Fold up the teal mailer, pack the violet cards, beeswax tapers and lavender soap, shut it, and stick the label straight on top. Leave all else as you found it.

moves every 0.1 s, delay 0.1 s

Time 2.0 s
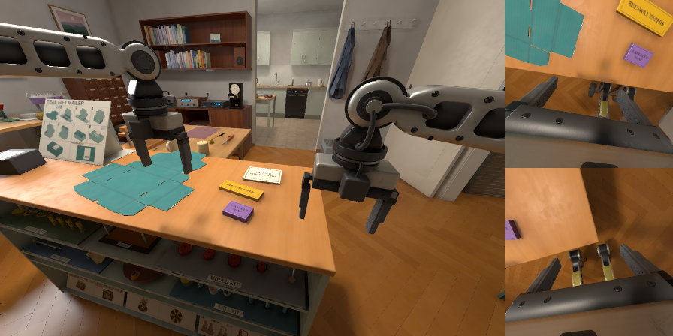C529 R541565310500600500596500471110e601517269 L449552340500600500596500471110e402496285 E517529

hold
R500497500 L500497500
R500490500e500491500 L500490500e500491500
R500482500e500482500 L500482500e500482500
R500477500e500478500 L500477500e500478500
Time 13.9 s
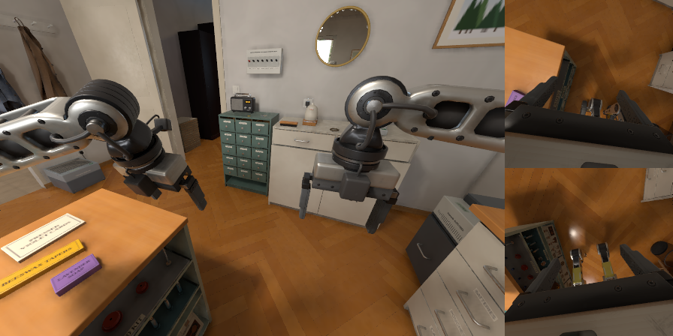C529 R541565310500600500596500471110e601517274 L461564324510594533596500471110e389533292 E517529

B433500495
B436500495
B439500495
B443500495
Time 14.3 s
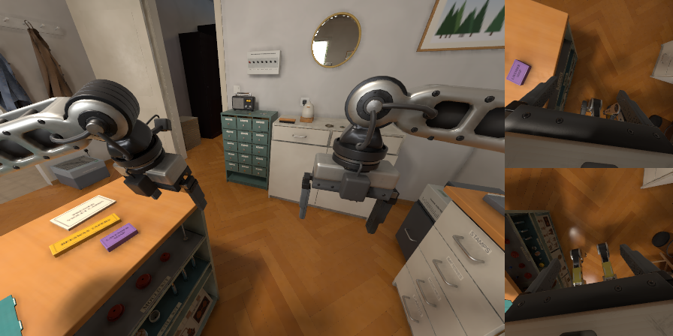C529 R541565310500600500596500471110e601517273 L461564324510594533596500471110e389533292 E517529

B448501496
B453501496
B458500497
B464500497
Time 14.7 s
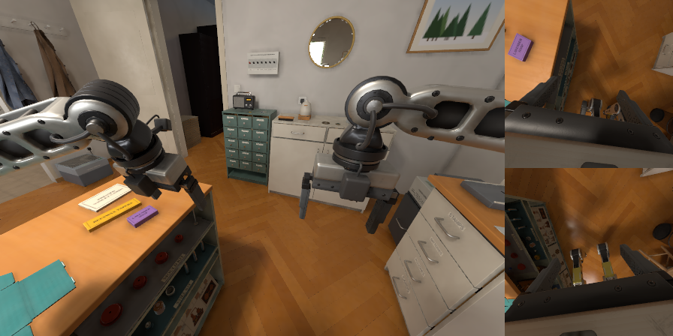C529 R541565310500600500596500471110e601517272 L461564324510594533596500471110e389533291 E517529

B471500498
B478500498
B484500499
B491500499
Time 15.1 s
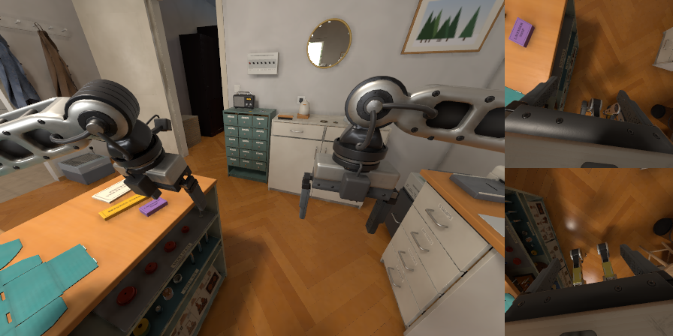C529 R541565310500600500596500471110e601517270 L461564324510594533596500471110e389533290 E517529

B497500501
B501500506
B501500512
B500500519
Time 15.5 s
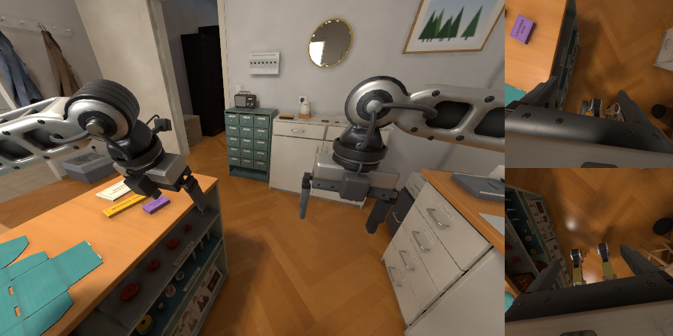C529 R541565310500600500596500471110e601517269 L461564324510594533596500471110e388533289 E517529

B500500526
R499500500 L499500500 B501500533
L499500500 B501500539
B501500545
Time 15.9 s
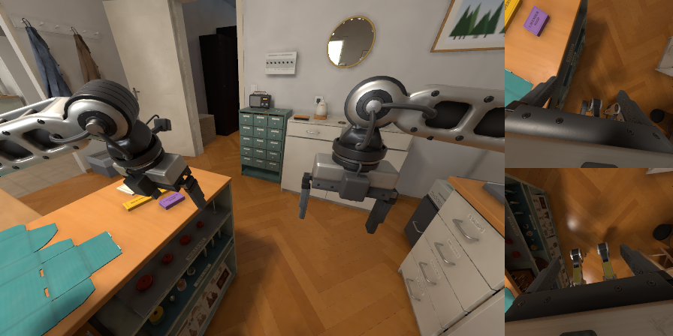C529 R541565310500600500596500471110e601517268 L460564324510594533596500471110e389533290 E517529

B501500550
B501500555
B501500560
L499500500 B501500565
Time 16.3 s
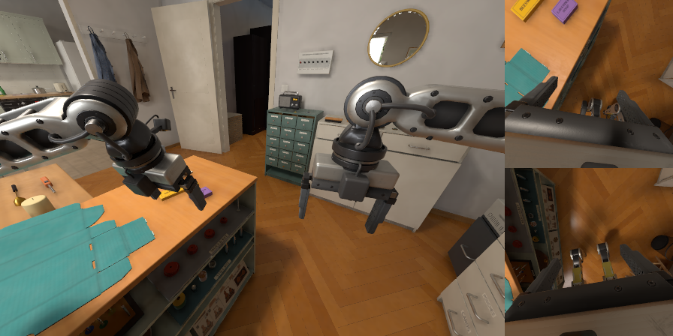C529 R541565310500600500596500471110e601517267 L460564324510594533596500471110e390533291 E517529

B502500569
R499500500 B502500573
B502500575
L500500499500499500500 B502500578
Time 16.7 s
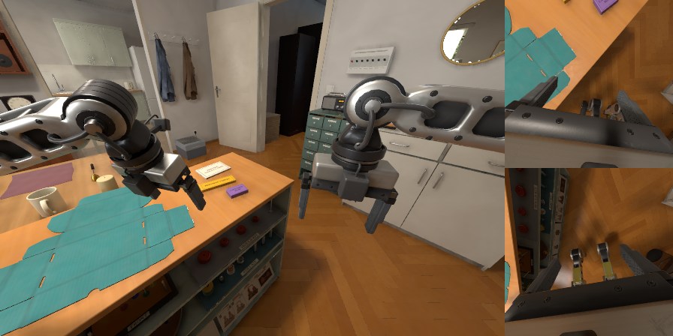C529 R541565310500600500596500471110e602517266 L460564324510594533596500471110e390533291 E517529

B502500580
L500500500 B502500581
B502500582
B502501583
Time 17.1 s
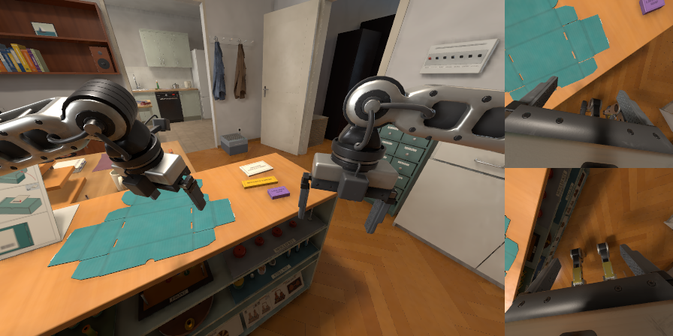C529 R541565310500600500596500471110e602517266 L460564324510594533596500471110e390533292 E517529

B502501582
B502500581
B502500580
B502500578
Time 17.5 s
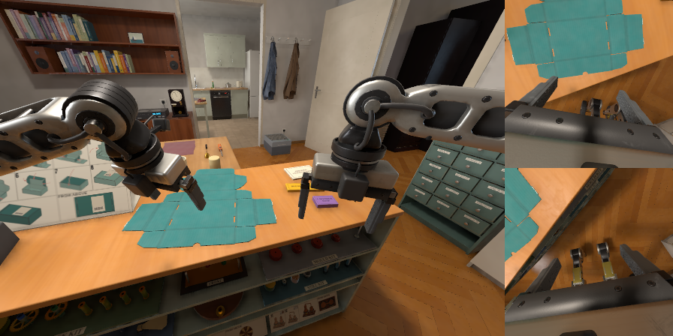C529 R541565310500600500596500471110e602517266 L460564324510594533596500471110e390533292 E517529

B502500575
B501500571
B501500568
B502500564
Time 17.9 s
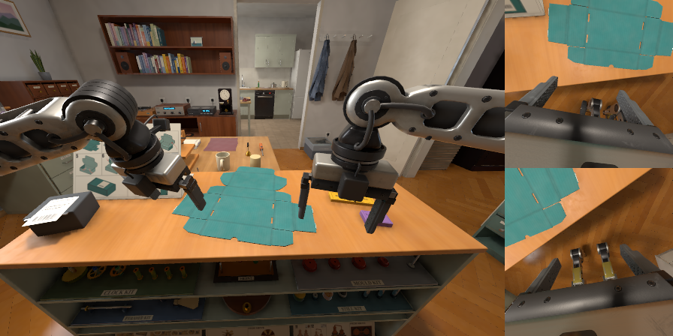C529 R541565310500600500596500471110e601517267 L460564324510594533596500471110e390533291 E517529

B502500560
B501500555
B501500549
B501500544
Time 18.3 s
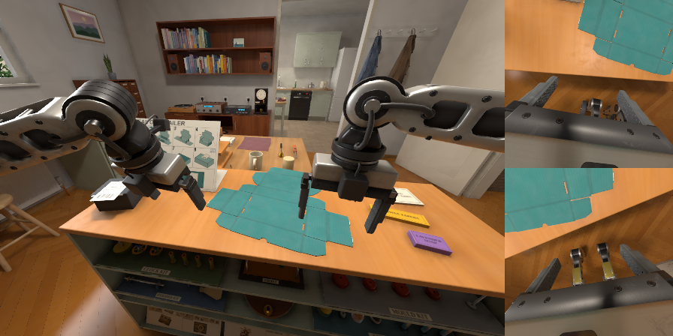C529 R541565310500600500596500471110e601517268 L460564324510594533596500471110e389533290 E517529

R501500500 L501500501 B501500538
R501500500 B501500531
B501500525
B500500518
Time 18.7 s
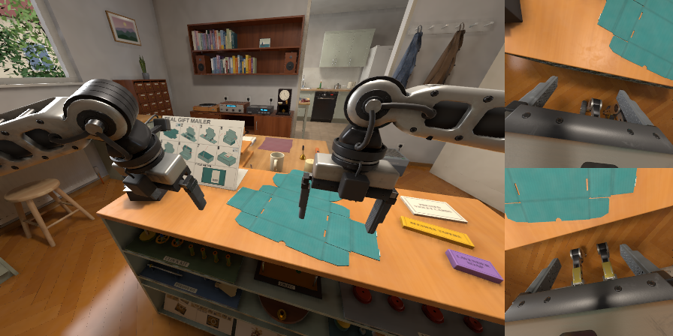C529 R541565310500600500596500471110e601517269 L460564324510594533596500471110e389533289 E517529

L501500500500501500500 B500500512
hold
R501500500
hold
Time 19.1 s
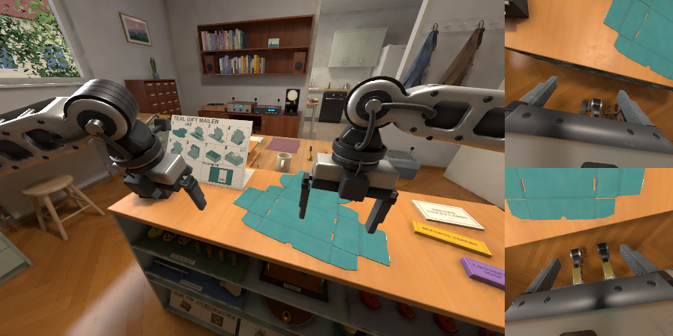C529 R541565310500600500596500471110e600517270 L461564324510594533596500471110e388533288 E517529

hold
hold
E499501
E484512
E460531
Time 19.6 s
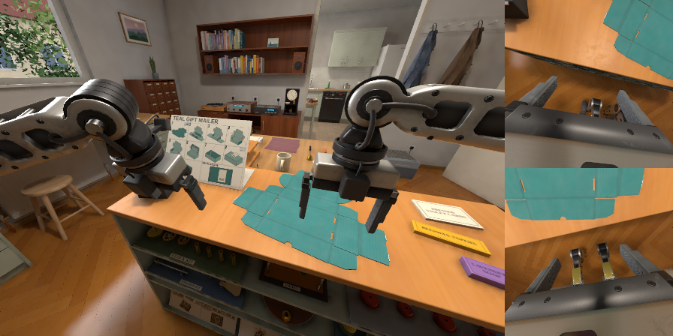C529 R541565310500600500596500471110e600517270 L460564324510594533596500471110e388533288 E517529

E438548
E434550
E453536
hold
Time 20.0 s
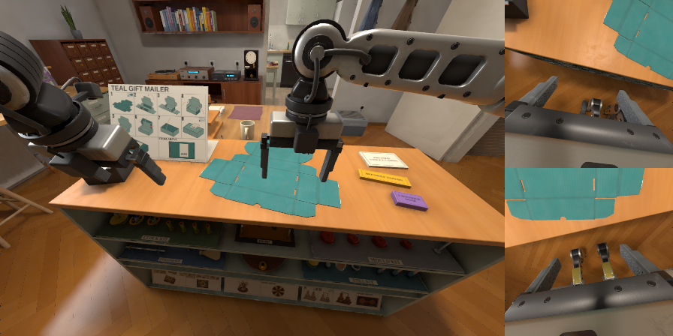C540 R520561318500600500600500495110e587513293 L438559312502594534600500495110e377529260 E503540

hold
hold
hold
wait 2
R511508518503500500460 L507508525502500500460
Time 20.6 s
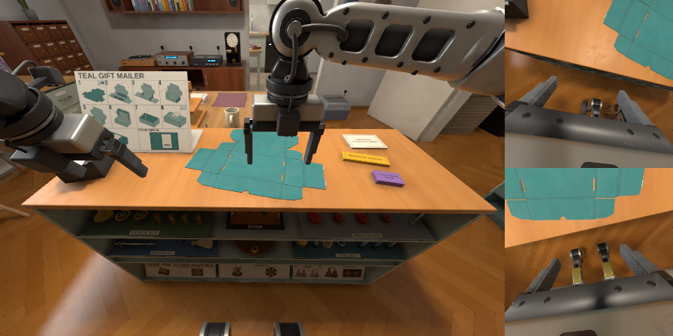C542 R515560319500600500600500500110e584512298 L434559309500594534600500500110e375528254 E500542

R523517536506500500460 L515516551504500500460
R528521543506500500460 L519520561505500500460
R527520541507500500460 L518519560506500500460
R526518540508501500460 L517519559506501500460
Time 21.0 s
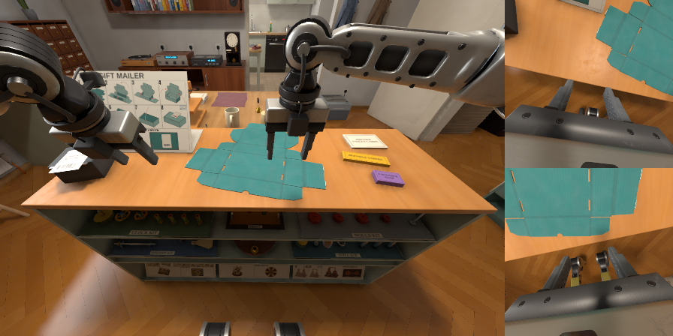C542 R523566331500600506600500500056e588517297 L439564326500592539600500500055e380530266 E500542

R527519541507501500471 L518519559506501500471e525504534
R527519541507500500500e507509498 L518519559506500500500
R527519541507500500500 L517518560507500500500
R526518541508500500500 L517519560506500500500
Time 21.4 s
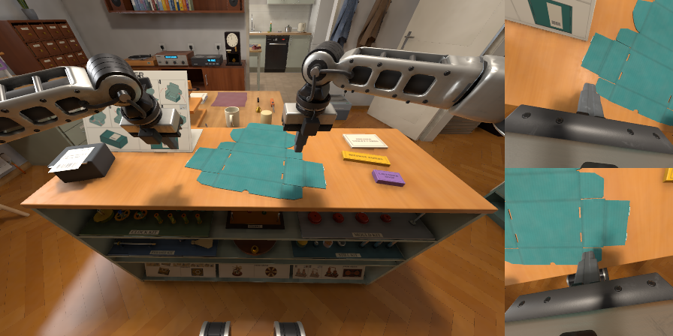C542 R535574350500599517600500500000e592521296 L447572353500589546600500500000e391532282 E500542

R526520541508500500500 L518519560506500500500
R526519540507500500500 L518519559506501500500
R524519539507500500500 L517519558506501500500
R520522533506500500500 L516521554506500500500
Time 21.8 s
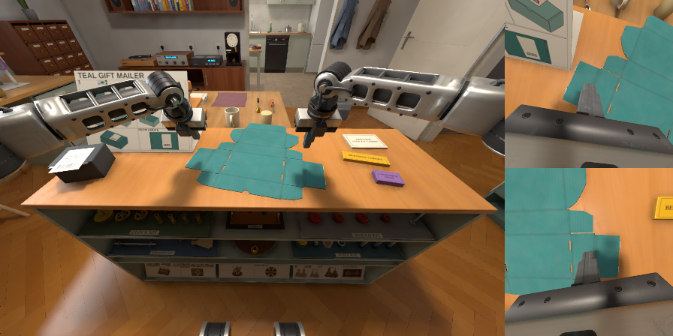C542 R547582368500596527600500499000e592527297 L454581379501585553600500499000e407536295 E500542

R516526526505500500500 L514525547505500500500
R509529515 L509531530504500500500
R502529505 L504534513
R499518501 L500523504
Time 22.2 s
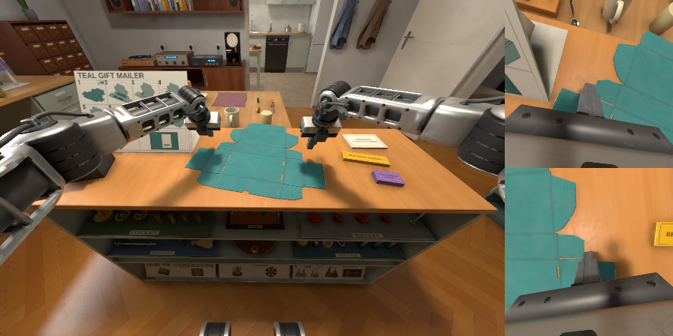C542 R554594379500594533600500500000e590534299 L460592398501582558600500499000e426542303 E500542

R499507500 L500510501
hold
hold
R500500500
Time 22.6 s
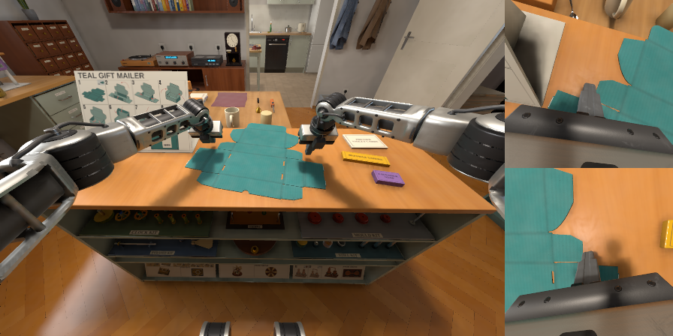C542 R554599380500594534600500499000e589536299 L460598399501581558600500499000e428545303 E500542

hold
R500501500 L500501500
R500509501 L500509501
R501517501 L501517501
R501517500 L501517501
R500512500 L500513500
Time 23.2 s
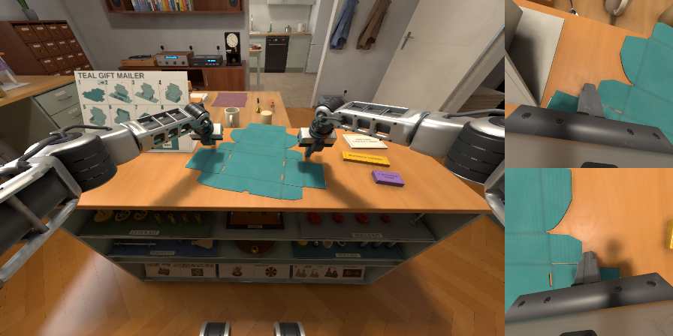C542 R554603380500594534600500499000e589538299 L460602400501581559600500499000e430547303 E500542

R499507500 L500507500
hold
hold
R496506497 L502505492
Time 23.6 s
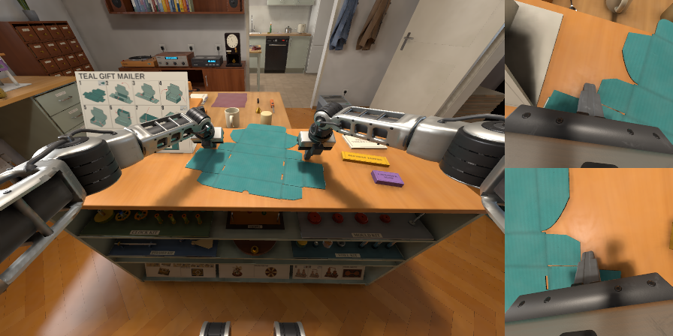C542 R554605380500594535600500499000e588540300 L460604400501580559600500499000e431549303 E500542

R493504493 L504503484
R490504487499500500500 L503503474
R491503483 L499503467
R494503479 L495504465
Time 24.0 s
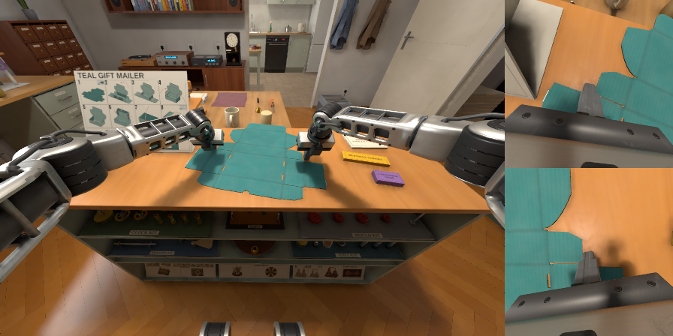C542 R553604378501594535600500499000e590539299 L461604394500580560600500499000e423548301 E500542

R496503477 L496504465
R497503477 L496505465
R497503477 L495505465
R498503476 L495505465
